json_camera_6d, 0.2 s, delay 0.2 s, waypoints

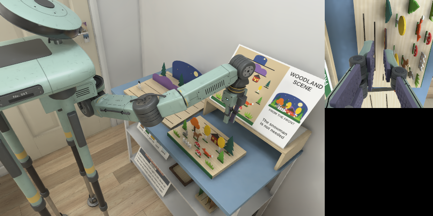R 279 44 943, -1 77 63, -81 37 -46, 13. Base. Camera 824, 1 -77 -63
{"arm": {"position": [0.279, 0.044, 0.943], "rotation": [0.591, 0.515, -0.621, -0.807, 0.370, -0.460], "gripper": 0.013}, "base": [0.000, 0.000, 0.000]}

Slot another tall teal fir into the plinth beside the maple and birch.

{"arm": {"position": [0.247, -0.033, 1.002], "rotation": [0.588, 0.517, -0.623, -0.809, 0.367, -0.459], "gripper": 0.024}, "base": [-0.001, 0.000, 0.000]}
